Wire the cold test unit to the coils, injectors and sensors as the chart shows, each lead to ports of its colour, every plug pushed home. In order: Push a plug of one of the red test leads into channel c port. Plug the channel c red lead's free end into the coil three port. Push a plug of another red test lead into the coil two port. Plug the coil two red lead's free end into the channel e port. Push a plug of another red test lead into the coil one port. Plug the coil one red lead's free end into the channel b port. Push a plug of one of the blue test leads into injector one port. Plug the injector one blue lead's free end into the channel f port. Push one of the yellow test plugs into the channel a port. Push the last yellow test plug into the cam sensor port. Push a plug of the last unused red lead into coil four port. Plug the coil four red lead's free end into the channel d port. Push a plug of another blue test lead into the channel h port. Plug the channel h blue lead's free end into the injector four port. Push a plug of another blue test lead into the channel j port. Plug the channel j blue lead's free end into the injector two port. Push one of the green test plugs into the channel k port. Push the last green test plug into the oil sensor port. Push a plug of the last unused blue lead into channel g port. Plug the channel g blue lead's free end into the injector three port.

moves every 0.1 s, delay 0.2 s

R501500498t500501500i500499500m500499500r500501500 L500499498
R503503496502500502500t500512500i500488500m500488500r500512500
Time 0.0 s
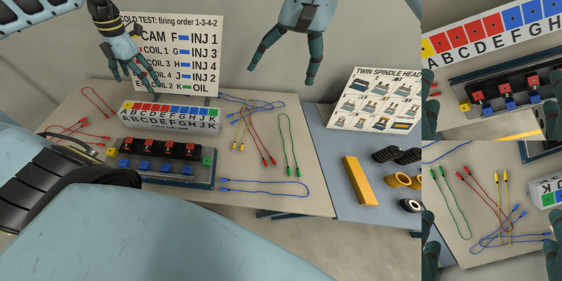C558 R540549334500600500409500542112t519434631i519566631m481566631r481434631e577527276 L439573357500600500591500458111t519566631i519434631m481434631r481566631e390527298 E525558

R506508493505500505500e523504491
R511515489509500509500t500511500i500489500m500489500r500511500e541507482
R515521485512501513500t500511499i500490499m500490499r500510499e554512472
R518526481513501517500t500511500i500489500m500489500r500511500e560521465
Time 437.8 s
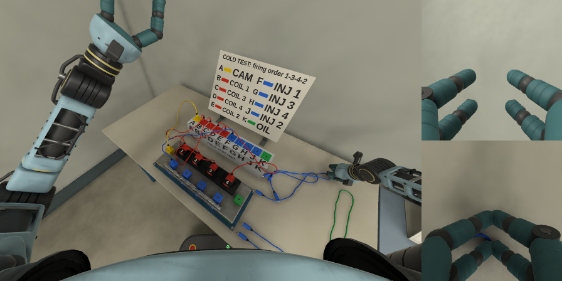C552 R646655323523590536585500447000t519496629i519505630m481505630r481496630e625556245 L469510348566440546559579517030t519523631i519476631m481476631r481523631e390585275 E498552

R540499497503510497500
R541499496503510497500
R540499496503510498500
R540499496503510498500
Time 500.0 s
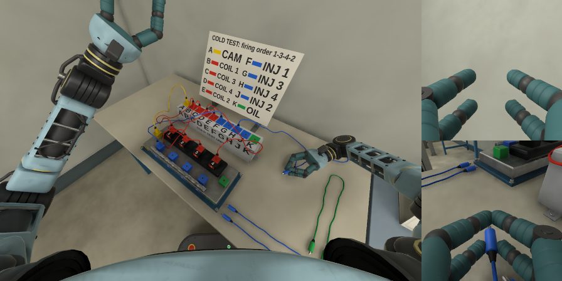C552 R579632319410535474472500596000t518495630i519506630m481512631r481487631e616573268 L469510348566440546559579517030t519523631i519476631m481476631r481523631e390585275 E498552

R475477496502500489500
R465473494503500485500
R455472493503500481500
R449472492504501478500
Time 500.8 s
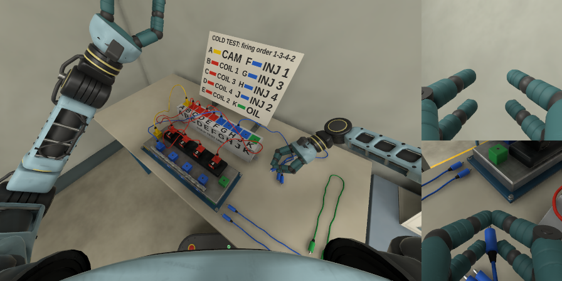C552 R553617316432569478474505596000t518495630i519506630m481512631r481487631e622561260 L469510348566440546559578517030t519523631i519476631m481476631r481523631e390585275 E498552

R444474492505502477500
R445474492505502477500
R445475491505502477500
R445475492506502477500
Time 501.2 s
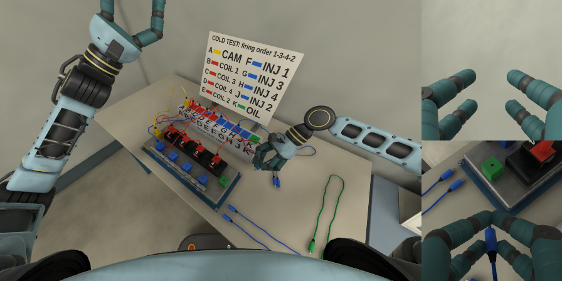C552 R535609314453587483477507597000t518495630i519506630m481512631r481487631e619561269 L469510348566440546559578517030t519523631i519476631m481476631r481523631e390585275 E498552

R446476492506502477500
R446477492506503477500e439489566
R446480491506503476500e431483562
R446485491507503476500e421480555
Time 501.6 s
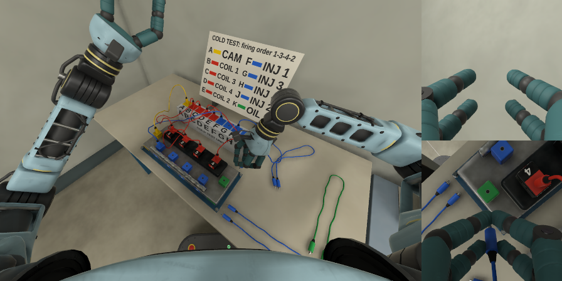C552 R520603312475596488481507598000t518495630i519506630m481512631r481487631e604560291 L469510348566440546560578517030t519523631i519476631m481476631r481523631e390585275 E498552

R446494491507502477500e416479545
R447503491507502477500e413482534
R449515491507502478500e413487523
R452522492507502480500e415484511
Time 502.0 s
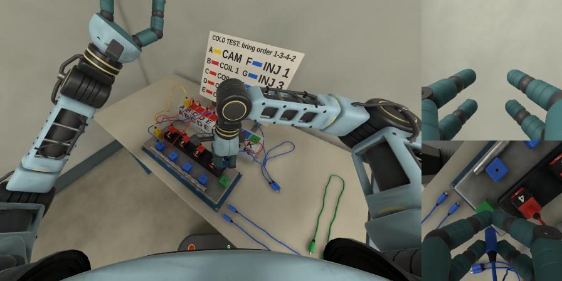C552 R502599310503600496485505599000t518495630i519506630m481512631r481487631e577553307 L469509348566440546560578518030t519523631i519476631m481476631r481523631e391585275 E498552

R460526493506501483500e429488503
R470524494505501487500
R483516496
R493508498502500498500
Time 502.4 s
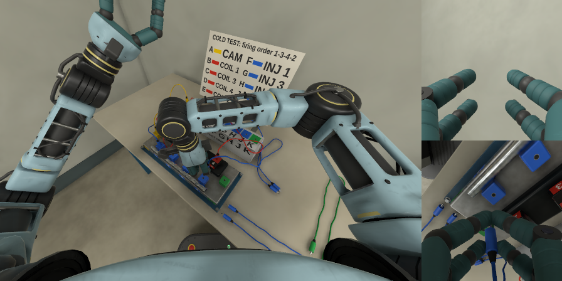C552 R488608308527596502488501599000t518495630i519506630m481512631r481487631e551549310 L469509348566440546560578517030t519523631i519476631m481476631r481523631e391585275 E498552

R499503499
hold
hold
hold
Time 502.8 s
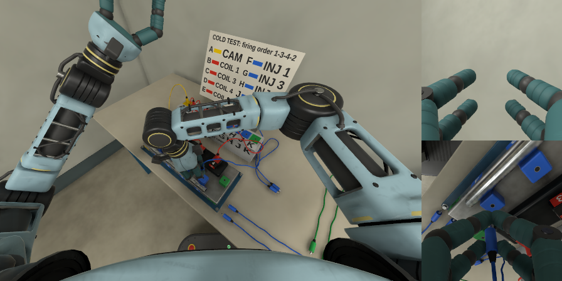C552 R486609308527596503488500599000t518495630i519506630m481512631r481487631e547549310 L469509348566440546559578517030t519523631i519476631m481476631r481523631e391585275 E498552

hold
hold
R502500499
R503500499
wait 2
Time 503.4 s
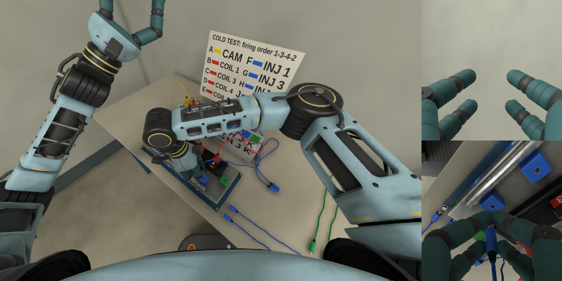C552 R486609308527596503488500599000t518495630i519506630m481512631r481487631e548550310 L469510348566440546560578517030t519523631i519476631m481476631r481523631e391585275 E498552

hold
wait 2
R501505500502506500500t500512494i500481489m500478489r500524488
R501510501503511500500t500520487i500469478m500466478r500536477
R501514502504515499500t500525482i500463469m500459469r500542468
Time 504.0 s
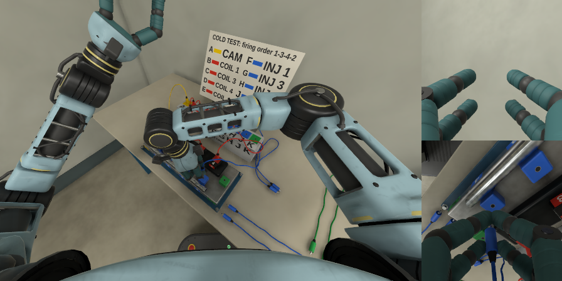C552 R487610308527596503489499599000t518495630i519506630m481512631r481488631e548550310 L469510348566440546560578517030t519523631i519476631m481476631r481523631e391585275 E498552

R501516502505515499500m500459468
R501516502505516500500r500541468
R501516502505515500500
R501514500503511500500
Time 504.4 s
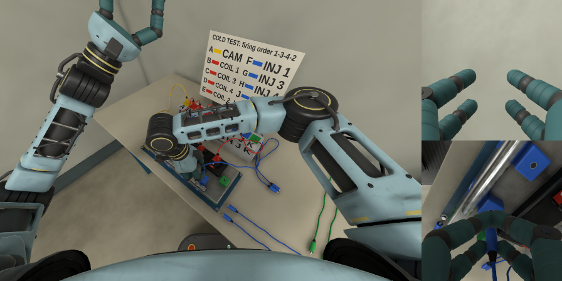C552 R487615309529596503507495600000t518496629i519505630m481512631r481489631e547552310 L469510348566440546560578517030t519523631i519476631m481476631r481523631e391585275 E498552

R501513500
R501510499
R501508499
hold
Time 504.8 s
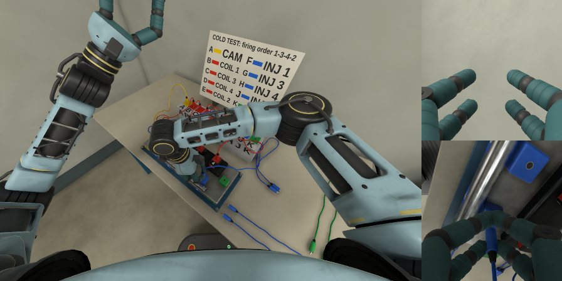C552 R487620309529596503516492598000t518496629i519505630m481511631r481489631e546555310 L469510348566440546560578517030t519523631i519476631m481476631r481523631e391585275 E498552

hold
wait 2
R501502499
R500504499
R500507499
